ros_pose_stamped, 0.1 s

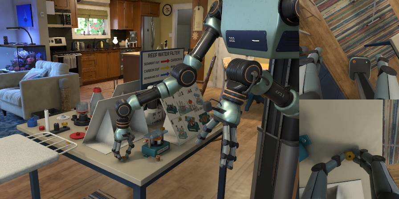R 509 -280 818, 0 0 -100, 92 40 0, 16, tips 0 -17 145, 12 15 146, -12 16 147. L 368 243 1062, 34 0 -94, 0 -100 0, 126, tips 0 75 145, 12 -74 147, -12 -74 147. Base. Camera 749 845 1386, -30 -92 -25, -95 31 1
right_pose: {position: {x: 0.5094, y: -0.2798, z: 0.8183}, orientation: {x: 0.549, y: 0.836, z: -0.001, w: 0.000}}
right_gripper: {position: 0.0158}
right_thumb: {thumb_x: 0.0000, thumb_y: -0.0174, thumb_z: 0.1449}
right_index: {index_x: 0.0115, index_y: 0.0155, index_z: 0.1462}
right_middle: {middle_x: -0.0115, middle_y: 0.0156, middle_z: 0.1466}
left_pose: {position: {x: 0.3684, y: 0.2431, z: 1.0622}, orientation: {x: 0.985, y: 0.001, z: 0.175, w: 0.001}}
left_gripper: {position: 0.1261}
left_thumb: {thumb_x: 0.0000, thumb_y: 0.0751, thumb_z: 0.1454}
left_index: {index_x: 0.0115, index_y: -0.0741, index_z: 0.1465}
left_middle: {middle_x: -0.0115, middle_y: -0.0741, middle_z: 0.1465}
base: {forward: 0.0000, left: 0.0000, turn_left: 0.000}

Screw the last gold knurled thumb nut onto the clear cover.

right_pose: {position: {x: 0.5094, y: -0.2799, z: 0.8274}, orientation: {x: 0.538, y: 0.843, z: -0.001, w: 0.001}}
right_gripper: {position: 0.0008}
right_thumb: {thumb_x: 0.0000, thumb_y: -0.0069, thumb_z: 0.1409}
right_index: {index_x: 0.0115, index_y: 0.0090, index_z: 0.1438}
right_middle: {middle_x: -0.0115, middle_y: 0.0071, middle_z: 0.1436}
left_pose: {position: {x: 0.3682, y: 0.2432, z: 1.0622}, orientation: {x: 0.985, y: 0.001, z: 0.174, w: 0.002}}
base: {forward: -0.0002, left: -0.0001, turn_left: 0.000}
